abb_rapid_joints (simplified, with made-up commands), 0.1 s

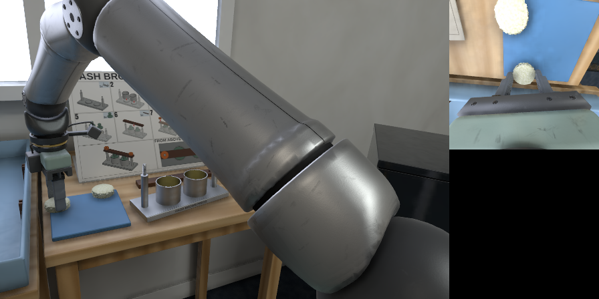R joints -25 57 -12 67 12 57 91, 662 214 33, 0 0 -100, -98 -20 0, 47. Torso joints 473. Base. Camera -62 213 421, 82 -46 -36, -46 -88 8
MoveAbsJ [-25.5,56.7,-11.9,67.4,11.8,56.9,91.1], v10, fine, tool0;
g_MoveTo 47.4;
Set_torso [472.9];
Set_base [0.0,0.0,0.0];

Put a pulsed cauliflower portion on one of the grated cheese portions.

MoveAbsJ [-25.5,55.6,-12.1,67.6,11.7,57.8,91.0], v50, fine, tool0;
g_MoveTo 46.5;
